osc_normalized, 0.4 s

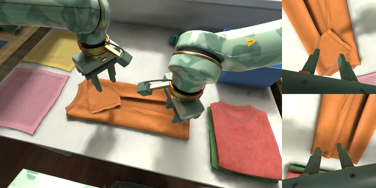R 399 -43 84, 2 -1 -100, 88 47 2, 37. L 448 174 105, -6 1 -100, -84 53 5, 43. Base. Head 12 57. Camera 215 14 447, 53 11 -84, 20 -98 0

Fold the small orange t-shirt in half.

[-0.045, -0.075, 0.005, -0.009, -0.017, 0.431, 0.26, 0.131, -0.374, 0.004, 0.000, 0.006, -0.427, 0.21, 0.000, 0.000, 0.000, 0.000, 0.000]
